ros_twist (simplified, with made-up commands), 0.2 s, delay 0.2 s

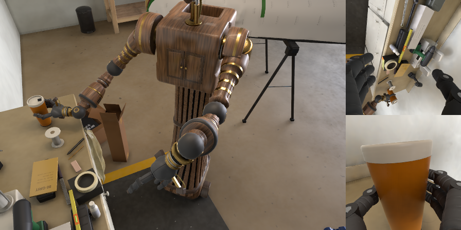R 394 -785 121, 26 -97 0, -97 -26 -1, 69, tips 0 -46 144, 23 42 146, 0 41 146, -23 39 147. L 753 88 398, 29 -53 -80, 76 -38 53, 104, tips 0 62 145, 23 -60 147, 0 -60 147, -23 -59 147. Camera 1135 326 1165, -66 -25 -70, -36 93 1

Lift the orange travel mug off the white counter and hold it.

right_twist: {linear: {x: 0.084, y: 0.053, z: 0.161}, angular: {x: -0.21, y: 0.06, z: 0.32}}
right_gripper: {position: 0.055}
right_thumb: {thumb_x: 0.000, thumb_y: 0.000, thumb_z: 0.000}
right_index: {index_x: 0.000, index_y: 0.000, index_z: 0.000}
right_middle: {middle_x: 0.000, middle_y: 0.000, middle_z: 0.000}
right_ring: {ring_x: 0.000, ring_y: 0.000, ring_z: 0.000}
left_twist: {linear: {x: 0.014, y: -0.019, z: -0.036}, angular: {x: 0.00, y: -0.01, z: 0.00}}
left_gripper: {position: 0.104}
left_thumb: {thumb_x: 0.000, thumb_y: 0.000, thumb_z: 0.000}
left_index: {index_x: 0.000, index_y: 0.000, index_z: 0.000}
left_middle: {middle_x: 0.000, middle_y: 0.000, middle_z: 0.000}
left_ring: {ring_x: 0.000, ring_y: 0.000, ring_z: 0.000}
